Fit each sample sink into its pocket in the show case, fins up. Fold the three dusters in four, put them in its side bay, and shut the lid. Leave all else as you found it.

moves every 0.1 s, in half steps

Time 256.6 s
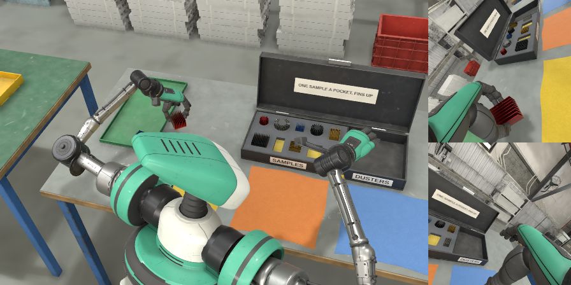C546 R582735463527591532558458569096t515488623i521606624m504606625r487607622l472604602e565732351 L452780559499600500407499462041t515482624i524426625m507426625r490457556l478458551e367764504

L591496478500514500500
L591496478500516500500
L592496480499516498500
L589496479501514497500
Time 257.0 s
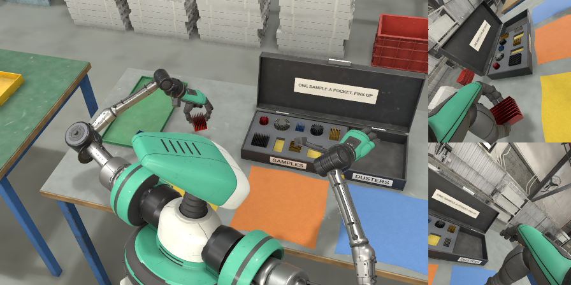C546 R582735463527591532558458569096t515488623i521606624m504606625r487607622l472604602e565732351 L471779554499600500404499473041t515482624i524426625m507426625r490457556l478458551e376760514

L591496478502514499500
L591496478500516500500
L591496478500516500500
L591496478502516499500e566480538
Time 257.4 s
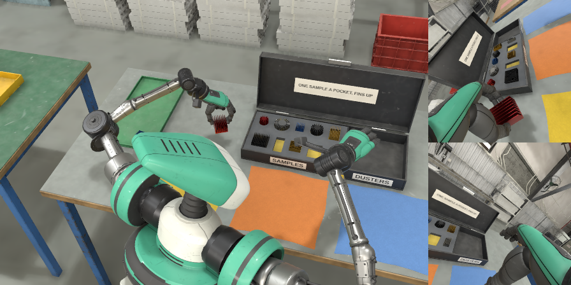C546 R582735463527591532558458569096t515488623i521606624m504606625r487607622l472604602e565732351 L491779550499600500401499484041t515482624i524426625m507426625r490457556l478458551e389757524

L590496476501516497500
L590496476499514498500
L591498478500514500500
L591498478502516499500
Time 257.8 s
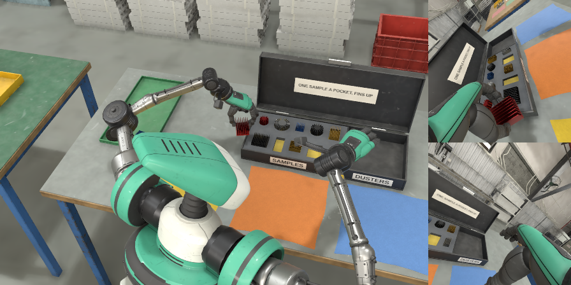C546 R582734463527591532558458569096t515488623i521606624m504606625r487607622l472604602e565732351 L511779545499600500400499496041t515482624i524426625m507426625r490457556l478458551e406753531

L590496476502516499500e580486516
L590496476500516500500e582486511
L590498476499514498500e585486506
L590502476499514498500
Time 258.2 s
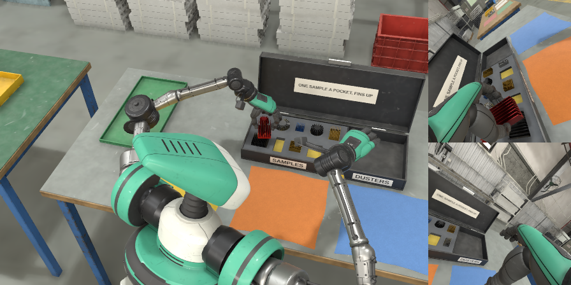C546 R582734463527591532558458569096t515488623i521606624m504606625r487607622l472604602e565733351 L531778540499600499400499507041t515482624i524426625m507426625r490457556l478458551e424750533

L590500476501514497500
L589500475502514499500t503481497m499510498
L589500475500514500500
L589502475499514498500
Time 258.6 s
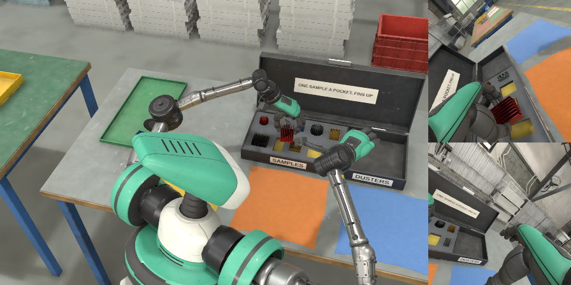C546 R582735463527591532558458569096t515488623i521606624m504606625r487607622l472604602e565732351 L550779534499600499402499518041t517482625i523426625m506426625r490457556l478458551e445750531

L589500475501514497500e592494468
L587502476502514499500
L585504477500514500500t500480496
L569516481499512498500
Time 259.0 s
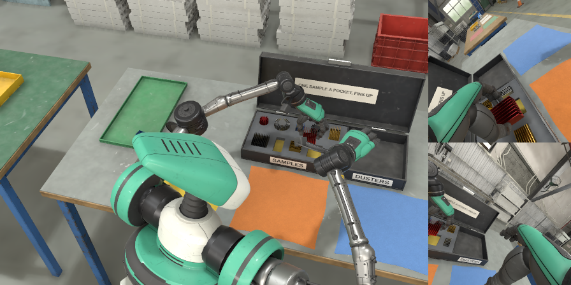C546 R582735463527591532558458569096t515488623i521606624m504606625r487607622l472604602e565732351 L569780529499600498404499529041t517482625i523426625m506426625r490457556l478458551e466750522

L541536490
L515546497502502499500
L503540501
L500526500
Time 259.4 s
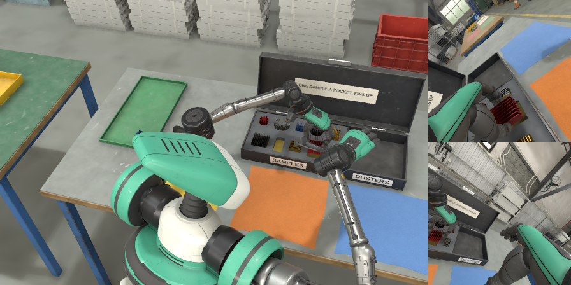C546 R582735463527591532558458569096t515488623i521606624m504606625r487607622l472604602e565732351 L573789528499600499405499531041t516482625i523426625m506426625r490457556l478458551e471754519

L500512500
hold
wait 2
Lt500481496
hold
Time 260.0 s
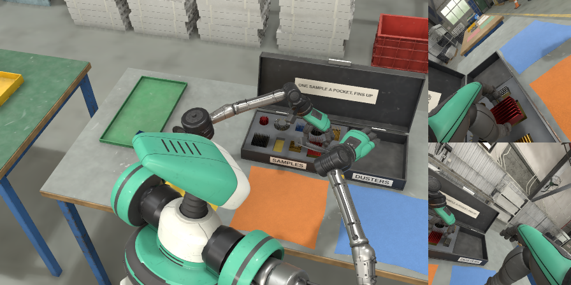C546 R582735463527591532558458569096t515488623i521606624m504606625r487607622l472604602e565732351 L573790528499600499405500530041t516482625i523426625m506426625r490457556l478458551e471755519

L498500497500502500500
L497502495501506497500
L497504495
L499504498
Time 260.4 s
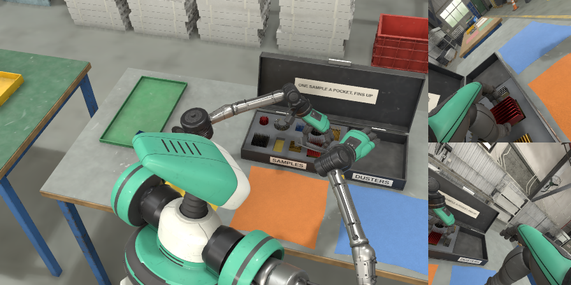C546 R582735463527591532558458569096t515488623i521606624m504606625r487607622l472604602e565733351 L572791528500600499406501533041t516482625i523426625m506426625r490457556l478458551e470756520

L499504498
L501504497
L500504500
L500506500
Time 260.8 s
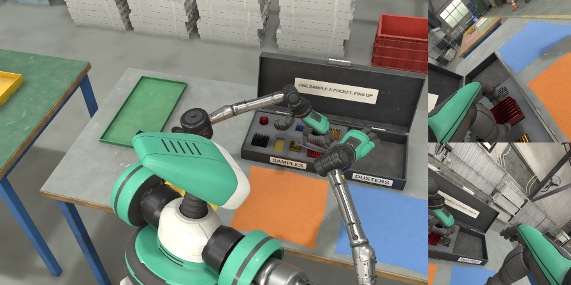C546 R582735463527591532558458569096t515488623i521606624m504606625r487607622l472604602e565732351 L572792528500600499406501533041t516482625i523426625m506426625r490457556l478458551e470756520

L500506500t499481496i500509499
L499506498
L499506498
L500506500e500496500
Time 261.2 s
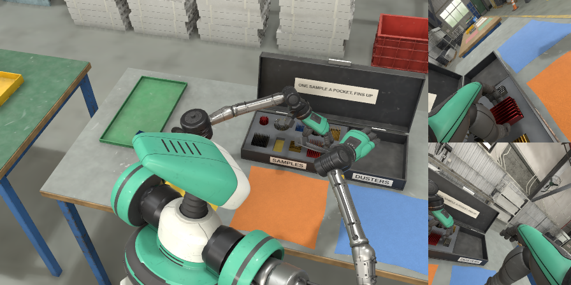C546 R582735463527591532558458569096t515488623i521606624m504606625r487607622l472604602e565732351 L572794527500600499406501533041t515482625i524426626m506426626r490457556l478458551e470757520

L500506500
L500504500
L498504501
hold
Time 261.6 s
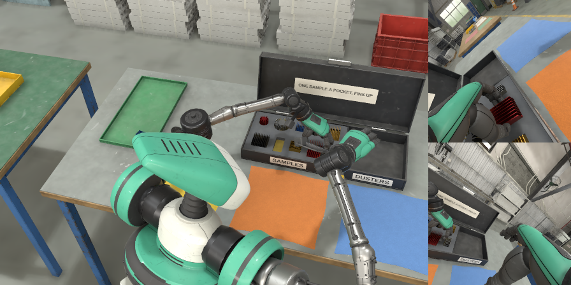C546 R582735463527591532558458569096t515488623i521606624m504606625r487607622l472604602e565732351 L572795527500600499406501533041t515482625i524426626m506426626r490457556l478458551e470757520

hold
L500500500t501484497i499507499m500508498
Lt500494499i500503499m500503499
Lt500501500i500499500m500499500
Lt500501500i500499500m500499500
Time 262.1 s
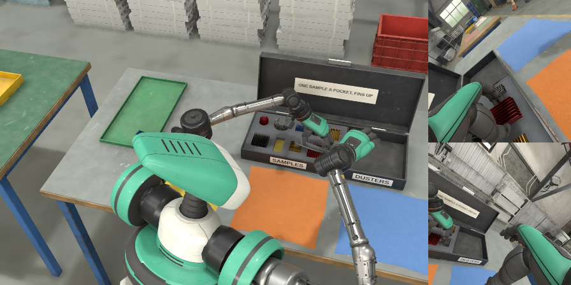C546 R582735463527591532558458569096t515488623i521606624m504606625r487607622l472604602e565732351 L573795528500600499406501533043t515483625i524425625m506425626r490457556l478458551e470757520

Lt500501500i500498500m500498500
Lt500502500i500498500m500498500
Lt500504500i500496500m500496500
Lt500503500
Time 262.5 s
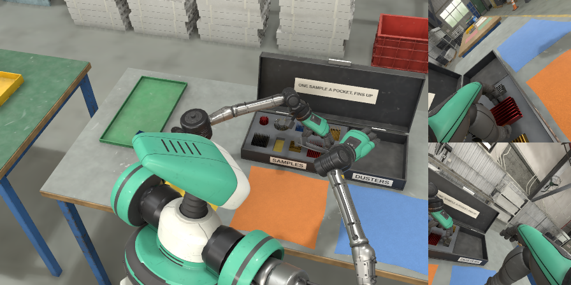C546 R582735463527591532558458569096t515488623i521606624m504606625r487607622l472604602e565732351 L572795528500600499406501533050t515487625i524421626m506421626r490457556l478458551e470757520

Lt500501500r500501502l500501501
Lt500499500r500502506l501502505
Lm500501500r500501504l500502504
Ll501502505
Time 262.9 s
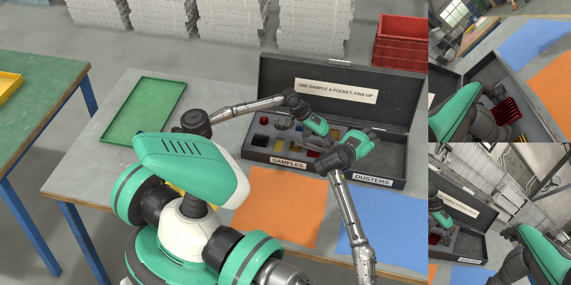C546 R582735463527591532558458569096t515488623i521606624m504606625r487607622l472604602e565732351 L573795528500600499406501533051t515486625i524420626m506420626r490459561l478460555e470757520

Li500501500r500502504l501501504
Ll501500504
Ll500500502
L499496498t500498500i500503500m500503500r500499502l500500501
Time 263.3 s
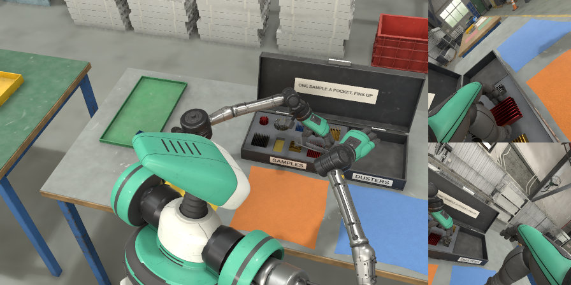C546 R582735463527591532558458569096t515488623i521606624m504606625r487607622l472604602e565732351 L573795527500600499406501533050t515486625i524421626m506421626r490461564l479461559e470757520

L499480498t500497499i499502499m500502499
L498460501t501491499i499504500m500505499r500499499l500500499
L488444503500498500500t500499500i500501500m500501500r500500501l501500500
L476438507500494500500t500501500r500500501l500500501
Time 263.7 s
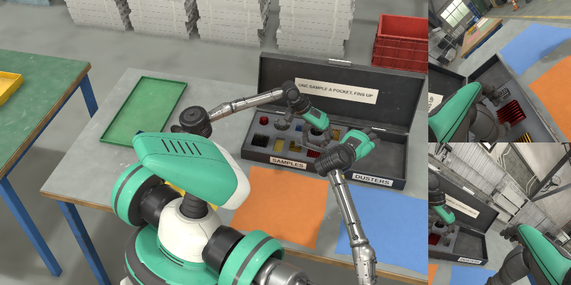C546 R582735463527591532558458569096t515488623i521606624m504606625r487607622l472604602e565732351 L571786528501600499405501532042t515481624i524425625m506425625r490460565l479461559e469754520

L449454514500486500500
L425476521500480500500m500499500e416480546
L410490526500476500500
L407494526498476501500
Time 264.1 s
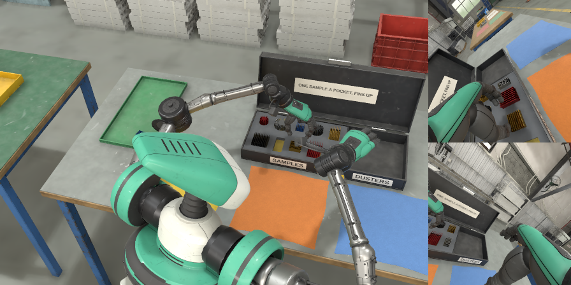C546 R582735463527591533558458569096t515488623i521606624m504606625r487607622l472604602e565733351 L555781533501600500401501517044t515483624i524424625m506424625r490460566l478461560e452750529

L408496525499476503500
L408494525501476502500
L408494525500476500500e404492511
L407494526498476501500
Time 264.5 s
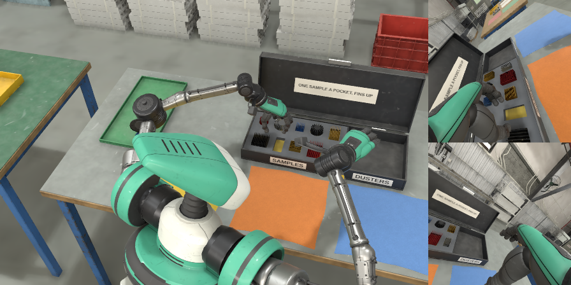C546 R582735463527591533558458569096t515488623i521606624m504606625r487607622l472604602e565733351 L535780538501600500400501499044t515483624i524424625m506424625r490460566l478461560e431749533

L407494526499476503500
L408494525501476502500
L407496523501474502500
L406498521498474501500
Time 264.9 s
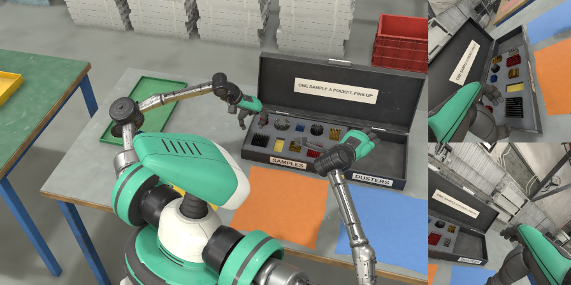C546 R582735463527591533558458569096t515488623i521606624m504606625r487607622l472604602e565733351 L515779543500600501402500479044t515483624i524424625m506424625r490460566l478461560e412751532

L407500519498474501500e418510478
L406500517499476503500e419508472
L406500517501476502500e423512467
L406500517500474500500
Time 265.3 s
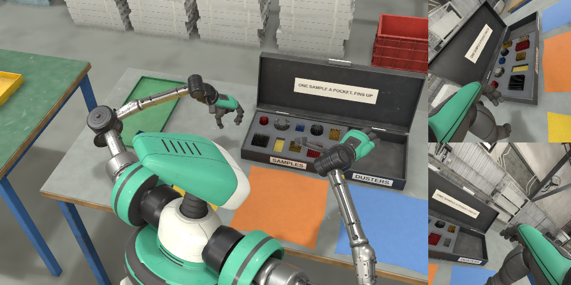C546 R582734463527591533558458569096t515488623i521606624m504606625r487607622l472604602e565733351 L494780547500600500408501461044t515483624i524424625m506424625r490460566l478461560e393754526

L406500517498474501500
L406500517498474501500
L406500517499474503500
L406500517501474502500
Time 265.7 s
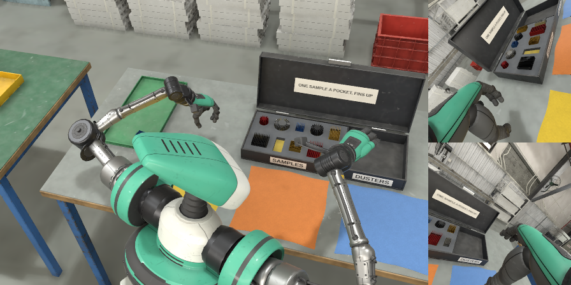C546 R582735463527591532558458569096t515488623i521606624m504606625r487607622l472604602e565733351 L474780551500600500417500444044t515483624i524424625m506424625r490460566l478461560e378759516

L406500517500474500500
L405502515498474501500
L407504516498476501500
L407506516499476503500e460526447
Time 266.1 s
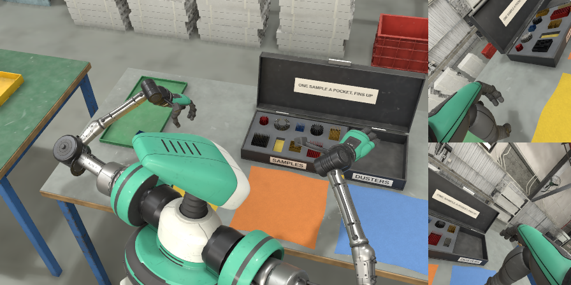C546 R582735463527591533558458569096t515488623i521606624m504606625r487607622l472604602e565733351 L453781555500600500430500429044t515483624i524424625m506424625r490460566l478461560e367764504

L407510516501476502500e465530447
L407514516500478500500e470530443
L407518516500480500500e474526443
L407518516499478503500e476522446
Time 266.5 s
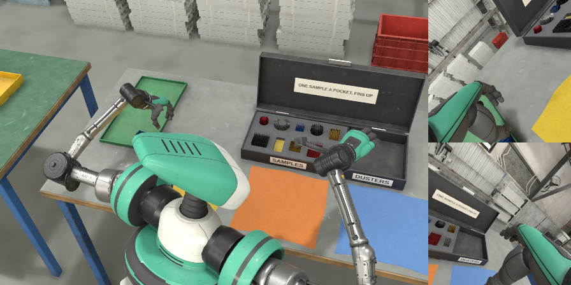C546 R582735463527591532558458569096t515488623i521606624m504606625r487607622l472604602e565733351 L433784558500600500442500418044t515483624i524424625m506424625r490460566l478461560e360771492

L407518516499478503500e484524446
L409520515500480500500
L424524512500484500500
L445530508500488500500
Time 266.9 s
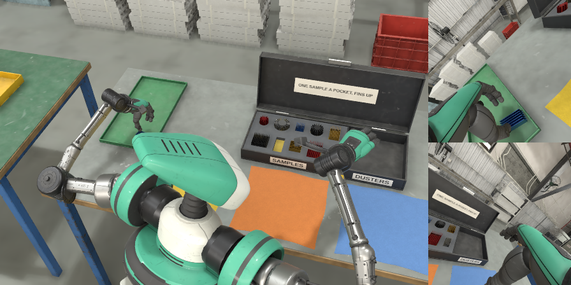C546 R582734463527591533558458569096t515488623i521606624m504606625r487607622l472604602e565733351 L416789561500600500454500411044t515483624i524424625m506424625r490460566l478461560e357775481

L472534504
L491532501501498502500
L500518500
L500506500
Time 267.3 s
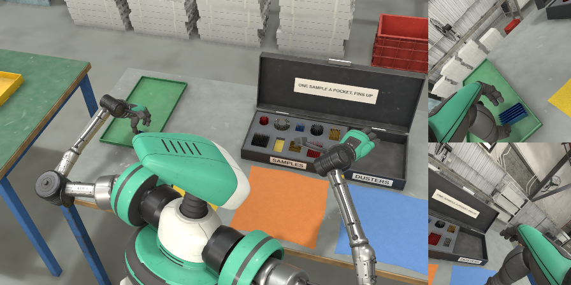C546 R582735463527591532558458569096t515488623i521606624m504606625r487607622l472604602e565733351 L413794562500600500456500410044t515483624i524424625m506424625r490460566l478461560e356776476

hold
L500500500
hold
L500504500
L500508500
L500510500
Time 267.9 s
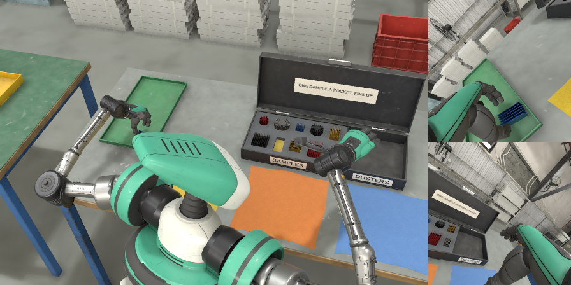C546 R582735463527591532558458569096t515488623i521606624m504606625r487607622l472604602e565733351 L413795562500600500456500410044t515483624i524424625m506424625r490460566l478461560e356776476

L501510502
L503512501497502499500
L503512501
L501510502e500506500
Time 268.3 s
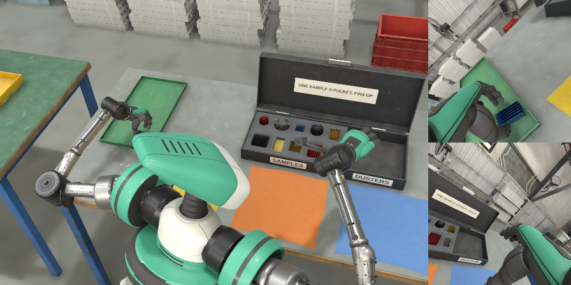C546 R582735463527591532558458569096t515488623i521606624m504606625r487607622l472604602e565733351 L414798562500600499455499411044t515483624i524424625m506424625r490460566l478461560e356776476

L500510500e499506498
L500510500e498504497
L500510500e501506494
L500512500e498506494
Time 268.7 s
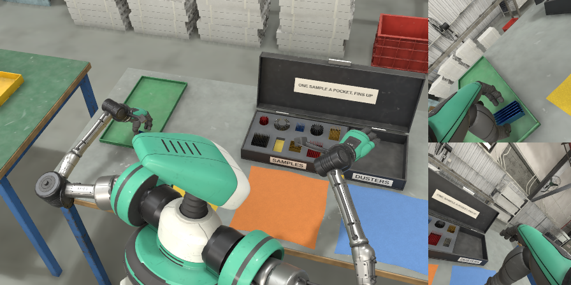C546 R582734463527591532558458569096t515488623i521606624m504606625r487607622l472604602e565733351 L414800562500600499455499411044t515483624i524424625m506424625r490460566l478461560e356777475

L500510500
L500512500
L500512500
L500510500
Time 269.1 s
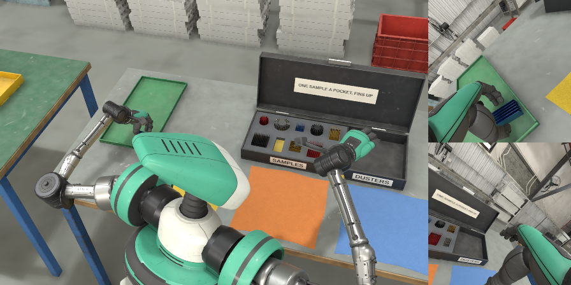C546 R582735463527591532558458569096t515488623i521606624m504606625r487607622l472604602e565733351 L414803562500600499455499411044t515483624i524424625m506424625r490460566l478461560e356777475

L500508500
L500508500
hold
hold
